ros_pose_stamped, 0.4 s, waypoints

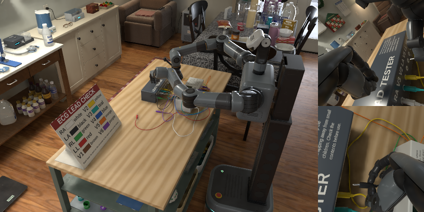R 597 -268 69, 26 42 -87, -44 -75 -49, 0, tips 16 34 107, 25 55 109, 6 45 63, -14 43 56. L 696 -185 124, 16 -24 -96, -54 79 -29, 0, tips 15 -39 122, 24 -49 124, 6 -51 125, -13 -51 121. Base. Camera 177 1485 1129, 24 -79 -57, -96 -28 0
right_pose: {position: {x: 0.5969, y: -0.2676, z: 0.0694}, orientation: {x: -0.933, y: 0.256, z: -0.073, w: 0.243}}
right_gripper: {position: 0.0000}
right_thumb: {thumb_x: 0.0161, thumb_y: 0.0344, thumb_z: 0.1072}
right_index: {index_x: 0.0246, index_y: 0.0546, index_z: 0.1089}
right_middle: {middle_x: 0.0056, middle_y: 0.0451, middle_z: 0.0626}
right_ring: {ring_x: -0.0136, ring_y: 0.0432, ring_z: 0.0561}
left_pose: {position: {x: 0.6956, y: -0.1848, z: 0.1238}, orientation: {x: -0.291, y: 0.946, z: -0.140, w: 0.042}}
left_gripper: {position: 0.0000}
left_thumb: {thumb_x: 0.0146, thumb_y: -0.0394, thumb_z: 0.1216}
left_index: {index_x: 0.0236, index_y: -0.0490, index_z: 0.1244}
left_middle: {middle_x: 0.0056, middle_y: -0.0507, middle_z: 0.1249}
left_ring: {ring_x: -0.0129, ring_y: -0.0512, ring_z: 0.1212}
base: {forward: 0.0000, left: 0.0000, turn_left: 0.000}

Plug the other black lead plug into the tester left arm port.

right_pose: {position: {x: 0.5866, y: -0.2668, z: 0.0459}, orientation: {x: -0.927, y: 0.280, z: -0.037, w: 0.245}}
right_thumb: {thumb_x: 0.0189, thumb_y: 0.0421, thumb_z: 0.1039}
right_index: {index_x: 0.0236, index_y: 0.0471, index_z: 0.1039}
right_middle: {middle_x: 0.0056, middle_y: 0.0451, middle_z: 0.0632}
right_ring: {ring_x: -0.0134, ring_y: 0.0433, ring_z: 0.0561}
left_pose: {position: {x: 0.6954, y: -0.1849, z: 0.1239}, orientation: {x: -0.291, y: 0.946, z: -0.140, w: 0.042}}
left_thumb: {thumb_x: 0.0155, thumb_y: -0.0413, thumb_z: 0.1214}
left_index: {index_x: 0.0236, index_y: -0.0519, index_z: 0.1243}
left_middle: {middle_x: 0.0056, middle_y: -0.0503, middle_z: 0.1240}
left_ring: {ring_x: -0.0126, ring_y: -0.0510, ring_z: 0.1212}
base: {forward: 0.0002, left: 0.0000, turn_left: 0.001}
